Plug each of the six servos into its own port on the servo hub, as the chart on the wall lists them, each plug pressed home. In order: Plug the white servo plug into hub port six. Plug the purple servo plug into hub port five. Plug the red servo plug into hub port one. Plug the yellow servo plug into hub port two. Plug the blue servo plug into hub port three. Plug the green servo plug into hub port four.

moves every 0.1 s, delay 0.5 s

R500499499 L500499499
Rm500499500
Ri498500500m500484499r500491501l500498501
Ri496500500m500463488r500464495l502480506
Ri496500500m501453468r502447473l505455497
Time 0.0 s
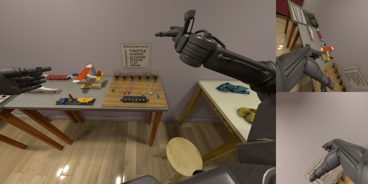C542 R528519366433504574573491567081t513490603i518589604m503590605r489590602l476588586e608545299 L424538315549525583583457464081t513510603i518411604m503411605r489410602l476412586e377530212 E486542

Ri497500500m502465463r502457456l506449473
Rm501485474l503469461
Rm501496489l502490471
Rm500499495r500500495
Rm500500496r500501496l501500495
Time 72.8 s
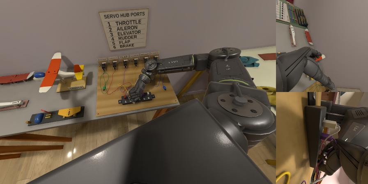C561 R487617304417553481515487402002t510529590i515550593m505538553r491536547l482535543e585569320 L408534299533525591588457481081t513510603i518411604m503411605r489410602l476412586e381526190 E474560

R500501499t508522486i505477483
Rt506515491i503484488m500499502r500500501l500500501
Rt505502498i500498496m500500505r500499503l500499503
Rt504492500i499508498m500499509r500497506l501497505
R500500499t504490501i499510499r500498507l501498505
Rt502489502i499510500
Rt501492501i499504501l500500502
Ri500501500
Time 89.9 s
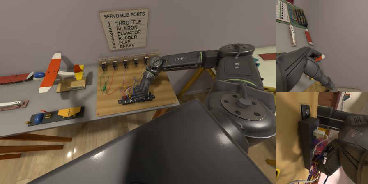C561 R493612303417552481519495402003t513527590i515548592m505538553r491537547l482535543e590563318 L408534299533525591588457481081t513510603i518411604m503411605r489410602l476412586e381526189 E474560

R497500510
R496500512
R495499513
R495500513t502507497
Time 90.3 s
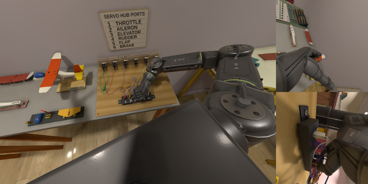C561 R493613303417552480518491402003t513527590i515548592m505538553r491537547l482535543e590564318 L408534299533525591588457481081t513510603i518411604m503411605r489410602l476412586e381526189 E474560

R495500513
R496502512500500500500
R496503511
R497503510
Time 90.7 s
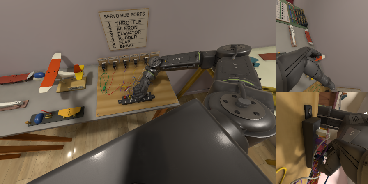C561 R493613306417552479519491402003t513527590i515548592m505538553r491537547l482535543e589564319 L408534299533525591588457481081t513510603i518411604m503411605r489410602l476412586e381526189 E474560

R497503509
R498502507
R499501505
hold
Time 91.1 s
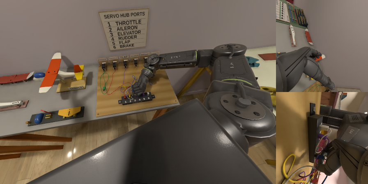C561 R491614310417552479518491402003t514527591i515548592m505538553r491537547l482535543e586565320 L408534299532525591588457481081t513510603i518411604m503411605r489410602l476412586e381526189 E474560

R500500501
hold
hold
hold
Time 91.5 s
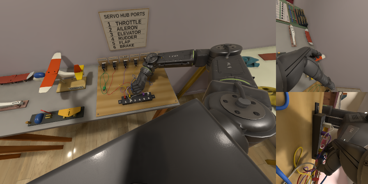C561 R490615313417552479519491402003t514527590i515548592m505538553r491537547l482535543e584566321 L408534299533525591588457481081t513510603i518411604m503411605r489410602l476412586e381526189 E474560

R501494498
R501489495
R502484490
R503483484
R505485479
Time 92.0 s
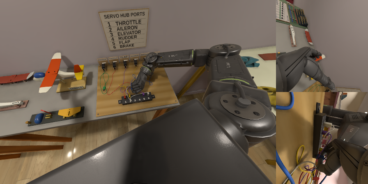C561 R489615314417552479519491402003t514527590i515548592m505538553r491537547l482535543e584566321 L408534299533525591588457481081t513510603i518411604m503411605r489410602l476412586e381526189 E474560

R505489476499500500500
R506496475
R506503476
R505509480
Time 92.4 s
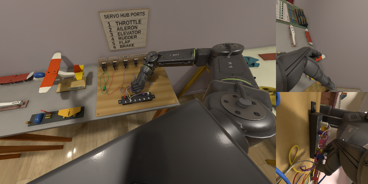C561 R490612313417552479518491402003t514527591i515548592m505538553r491537547l482535543e585565321 L408534299533525591588457481081t513510603i518411604m503411605r489410602l476412586e381526189 E474560

R503512486
R502512492
R501509497
R501506500
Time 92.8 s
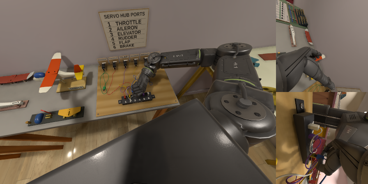C561 R491609305417552479518490402003t514527590i515548592m505538553r491537547l482535543e589563319 L408534299533525591588457481081t513510603i518411604m503411605r489410602l476412586e381526189 E474560

R500503502
R499501506
R497500509
R496499512
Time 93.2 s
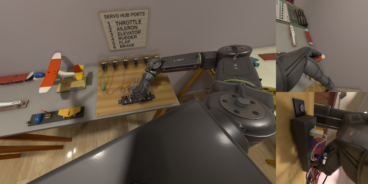C561 R492612301417552479518490402003t514527590i515548592m505538553r491537547l482535543e590565318 L408534299533525591588457481081t513510603i518411604m503411605r489410602l476412586e381526189 E474560

R496499514
R497499515
R497500516
R497502515e491499506
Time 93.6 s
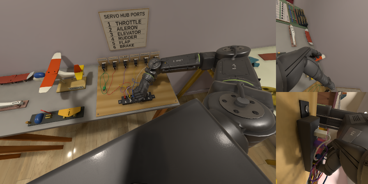C561 R492614302417552479518490402003t514527590i515548592m505538553r491537547l482535543e589565318 L408534299533525591588457481081t513510603i518411604m503411605r489410602l476412586e381526189 E474560

R497504514
R497504513
R498504511
R498502509
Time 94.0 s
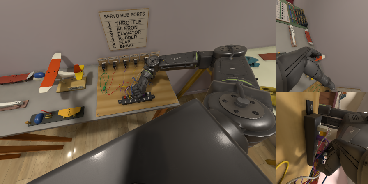C561 R491614307417552479518490402003t514527591i515548592m505538553r491537547l482535543e587566319 L408534299533525591588457481081t513510603i518411604m503411605r489410602l476412586e381526189 E474560

R499501507
hold
R500500502
hold
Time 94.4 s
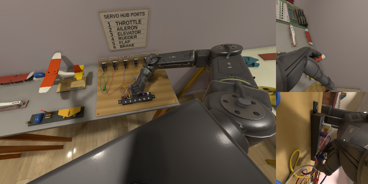C561 R490615312417552479519489402003t515527591i515548592m505538553r491537547l482535543e585566321 L408534299532525591588457481081t513510603i518411604m503411605r489410602l476412586e381526189 E474560

hold
hold
hold
hold
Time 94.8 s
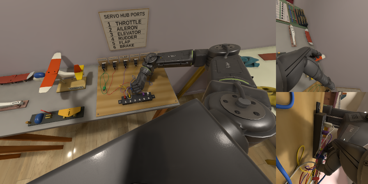C561 R489615314417552479518490402003t515527590i515548592m505538553r491537547l482535543e583566322 L408534299533525591588457481081t513510603i518411604m503411605r489410602l476412586e381526189 E474560

R501496499
R501493498
R501488497
R502484495
R503482492
R505482488
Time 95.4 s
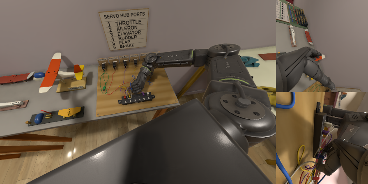C561 R489615314417552479518490402003t515527590i515548592m505538553r491537547l482535543e583566322 L408534299533525591588457481081t513510603i518411604m503411605r489410602l476412586e381526189 E474560

R506487484500499500500
R508493481
R508500480
R508505481
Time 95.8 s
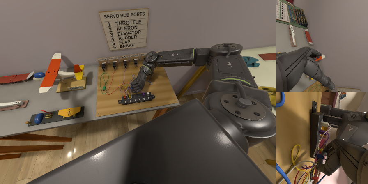C561 R489612314417552479518490402003t515527591i515548592m505538553r491537547l482535543e584565321 L408534299533525591588457481081t513510603i518411604m503411605r489410602l476412586e381526189 E474560

R506509484
R505511488
R503510493
R502508497
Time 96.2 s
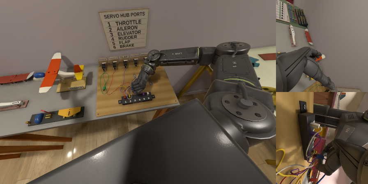C561 R491608309417552479519490402003t515527591i515548592m505538553r491537547l482535543e588563320 L408534299533525591588457481081t513510603i518411604m503411605r489410602l476412586e381526189 E474560

hold
hold
hold
R500500499
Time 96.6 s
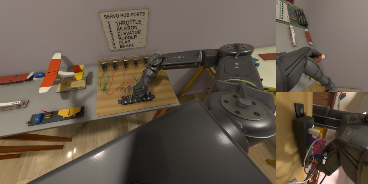C561 R493610304417552479519490402003t515527591i515548592m505538553r491537547l482535543e590563318 L408534299533525591588457481081t513510603i518411604m503411605r489410602l476412586e381526189 E474560

hold
hold
R500501499504500503500
R500502499507500505500
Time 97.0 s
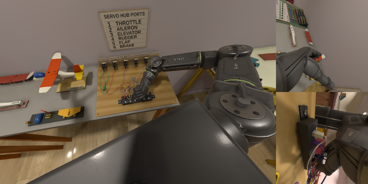C561 R493612303417552478519490402003t515527591i515548592m505538553r491537547l482535543e590564318 L408534299533525591588457481081t513510603i518411604m503411605r489410602l476412586e381526189 E474560

R501503499
R501503499
R501504499
R500504499
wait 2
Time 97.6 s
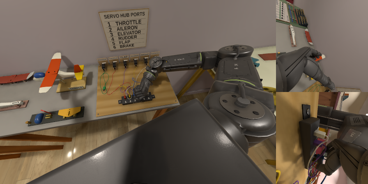C561 R493613304416550481519495402003t515527591i515548592m505538553r491537547l482535543e590564317 L408534299533525591588457481081t513510603i518411604m503411605r489410602l476412586e381526189 E474560

hold
hold
R501501500498501498500t501509496i502491495
R500502501495502496500t502512494i503488493r500500501
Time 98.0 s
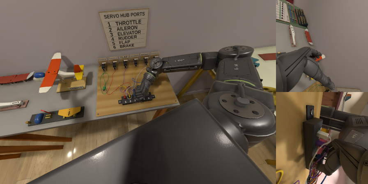C561 R493614304415549481519496402003t515527590i515548592m505538553r491537547l482535543e591565317 L408534299533525591588457481081t513510603i518411604m503411605r489410602l476412586e381526189 E474560

R500503501492503494500t502517491i503484490
R500504501492504494500t503519490i504482488
R501505501493503495500t504521488i505480486
R501505500496502497500t505522486i505479483r500500499
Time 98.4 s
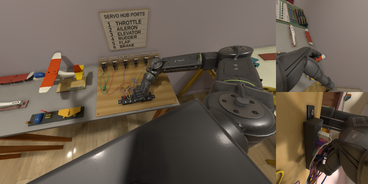C561 R493614304415549481519496402003t514527590i515548592m505538553r491537547l482535543e591565317 L408534299533525591588457481081t513510603i518411604m503411605r489410602l476412586e381526189 E474560

R501505500
R500506499499501499500t505522486i505478483
R500506499
R500505499
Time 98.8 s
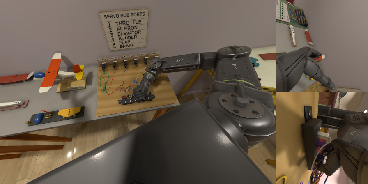C561 R493615304418553480516488402003t513528590i515549593m505538553r491537548l482535543e590565318 L408534299533525591588457481081t513510603i518411604m503411605r489410602l476412586e381526189 E474560

R501504499
hold
hold
R501501499
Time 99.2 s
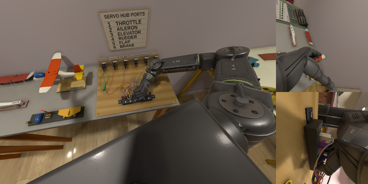C561 R493617304418554480514485402002t512528590i515549593m505538553r491536547l482535543e589566318 L408534299533525591588457481081t513510603i518411604m503411605r489410602l476412586e381526189 E474560

Rt506521487
R501500499t505515492i504484488m500500502r500500501l500500501
Rt503502499i501498495m500500505r500498505l501498505
Rt502492502i499509498m500499509r500497506l501498504
Rt503490502i499511499r500498506l501499506
Rt502489502i499511500
Rt500496499i499504500m500500502l500500502
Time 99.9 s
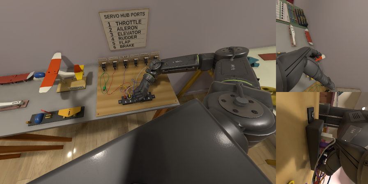C561 R493617304419555480514485402002t512529590i515549593m505538553r491536547l482535543e589566318 L408534299533525591588457481081t513510603i518411604m503411605r489410602l476412586e381526189 E474560

Rr500500501l500500501
Rt500500499r500500501
R503496500497503497500
R505492501495506493500t500501500
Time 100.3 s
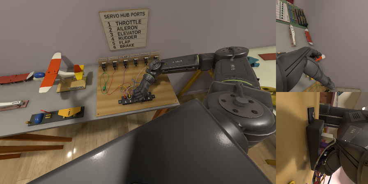C561 R493617304419555480514485402010t514523591i515556591m505536561r492534553l482533547e589566318 L408534299533525591588457481081t513510603i518411604m503411605r489410602l476412586e381526189 E474560

R504484504491510489500
R500478507489513486500
R493476509488515484500e500485503
R485476510488516484500e493484508
R478479510488516484500e488487511
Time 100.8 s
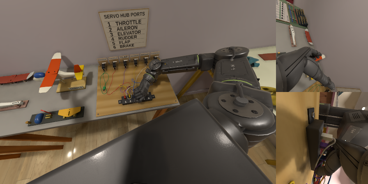C561 R493617304419555480513484402017t514519590i514560591m505536563r492534555l482533550e589566318 L408534299533525591588457481081t513510603i518411604m503411605r489410602l476412586e381526189 E474560

R474481510488516484500
R472483510487516484500
R471485510487516484500
R470487510487516484500
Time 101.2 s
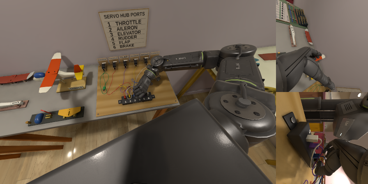C561 R494612306425564484497473404016t514520590i514560591m505536563r492534555l482533550e591563317 L408534299533525591588457481081t513510603i518411604m503411605r489410602l476412586e381526189 E474560

R469489510488516484500
R469491510488515484500
R469493511488516484500
R468495511488516484500
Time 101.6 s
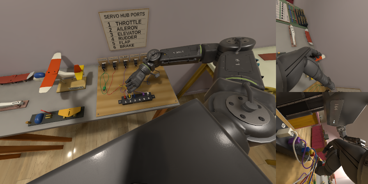C561 R486606310436575487474463411016t514520590i514560591m505536563r492534555l482533550e587559321 L408534299532525591588457481081t513510603i518411604m503411605r489410602l476412586e381526189 E474560

R468497511488516484500
R468499510488516484500
R468501510488516484500t500501500i500498500
R469504510488516484500t500503499i500497499m500500499
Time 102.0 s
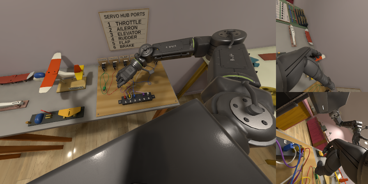C561 R477603313448584486452457423016t514520590i514560591m505536563r492534555l482533550e578555326 L408534299532525591588457481081t513510603i518411604m503411605r489410602l476412586e381526189 E474560

R469507511488516484500t500501500i500498500m499500500
R471511510488516484500t500503499i500497499m500500499l500500499
R473515510488516484500t501508498i501492498m500500498r500500498l500500498
R476519509488516484500t500501500i500499500m501500500r501500500l500499500
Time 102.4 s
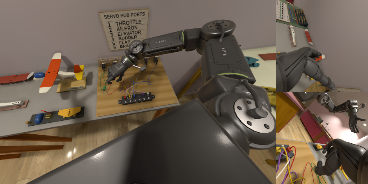C561 R467602317462590481432459439016t514520590i514560591m505536563r492534555l482533550e567550330 L408534299532525591588457481081t513510603i518411604m503411605r489410602l476412586e381526189 E474560

R479523508488516484500t500497501i499503501m500500501r500500501l500500501
R484527506488516484500t500495502r500500501
R488529505489516484500
R492528503489516484500
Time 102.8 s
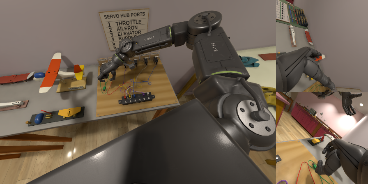C561 R457604320475593473416466459012t514522590i514557591m505536562r492534555l482533550e555546333 L408534299532525591588457481081t513510603i518411604m503411605r489410602l476412586e381526189 E474560

R496524502489515484500
R498518501490513486500
R500512501492510490500
R501507500496506494500
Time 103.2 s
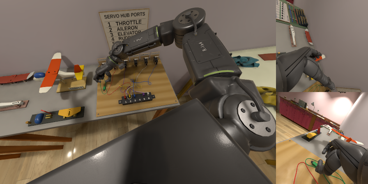C561 R450611323487592463405478479012t514522590i514557591m505536562r492534555l482533550e543545333 L408534299532525591588457481081t513510603i518411604m503411605r489410602l476412586e381526189 E474560

hold
hold
hold
R501499499500500500500
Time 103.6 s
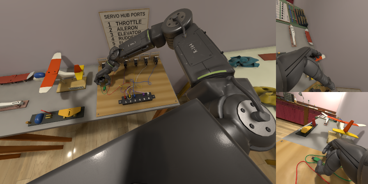C561 R448620324496588453400494497013t514521591i514558591m505536562r492534555l482533550e535546333 L408534299532525591588457481081t513510603i518411604m503411605r489410602l476412586e381526189 E474560

hold
R501500498
R501503496
R501506495500501500500
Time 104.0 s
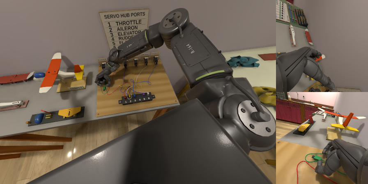C561 R448621324499587450400500503013t514521591i514558591m505536562r492534555l482533550e533546332 L408534299533525591588457481081t513510603i518411604m503411605r489410602l476412586e381526189 E474560

R500508495
R500509496
R501507497500501500500
R501505498t500505500i500496501
R501503499
R501502499i500495500
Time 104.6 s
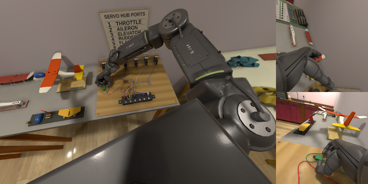C561 R447623323499587450400500503013t514521591i514558591m505536562r492534555l482533550e533546332 L408534299533525591588457481081t513510603i518411604m503411605r489410602l476412586e381526189 E474560

Ri501495500
R502502499i501495500
Rt500501500i501495500
R502502499t500502500i500495500
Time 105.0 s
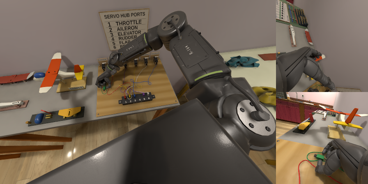C561 R447625322498587450400500504010t514524591i514557592m505536562r492534555l482533550e532547332 L408534299533525591588457481081t513510603i518411604m503411605r489410602l476412586e381526189 E474560

Ri500495500
R502500499t500500499i500497499
R502496499t501507496i502492495m500500498r500500498l501500498
R502489499501498502500t501513493i502487492m500500497
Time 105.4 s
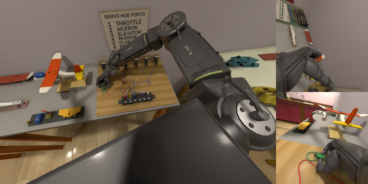C561 R447625322498587450400500504005t515526590i515552592m505536562r492534555l482533550e532548332 L408534299533525591588457481081t513510603i518411604m503411605r489410602l476412586e381526189 E474560

R502481499504495505500i502488493r500500497l501500498
R501475499507491509500t500508497i499492497m500500497l500500498
R501472499510488512500t501506498i497495498r500500498l500500498
R501476499509489512500t501506497i499494497m500500497r500500498l500500498
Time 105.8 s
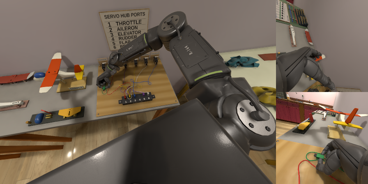C561 R447625322498587450400500504004t515527590i515550592m505536562r492534555l482533550e532548332 L408534299533525591588457481081t513510603i518411604m503411605r489410602l476412586e381526189 E474560

Rr500500498l500500498
Rm500500497r500500498
R501497500r500500498l500501498
hold
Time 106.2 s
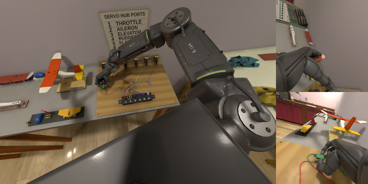C561 R447619322496589454400494498003t514527590i516548591m505536558r492534552l482533547e534545332 L408534299533525591588457481081t513510603i518411604m503411605r489410602l476412586e381526189 E474560

Rm500501498r500501498
hold
hold
R502500499t500506497r499501499l500501499
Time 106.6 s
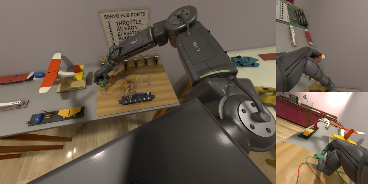C561 R447615322491591459402486489003t514527590i515548591m505536555r492533550l482533545e538544333 L408534299533525591588457481081t513510603i518411604m503411605r489410602l476412586e381526189 E474560

hold
hold
R502499499
hold
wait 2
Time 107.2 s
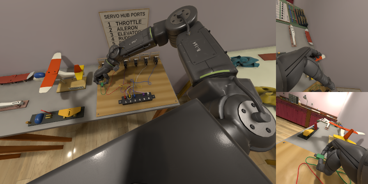C561 R447615322491591459402486489003t514527590i515548591m505537553r492535548l482534544e538544333 L408534299533525591588457481081t513510603i518411604m503411605r489410602l476412586e381526189 E474560

R502495499503496504500
R504490499506493508500
R510485497509489512500
R517481495511486514500
R524481493513484515500
R528483492513484516500t500507497i502493496r500501500
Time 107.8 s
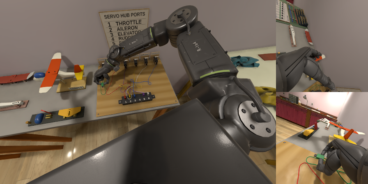C561 R447615322491591459402486489003t514527590i515548591m505537553r491535547l482535543e538544333 L408534299533525591588457481081t513510603i518411604m503411605r489410602l476412586e381526189 E474560

R531486491513484516500t500509496i502491495
R533489490513484516500t500510495i502490494
R534491490513483516500t500512494i501489493
R535493490513483516500t501513494i500488493
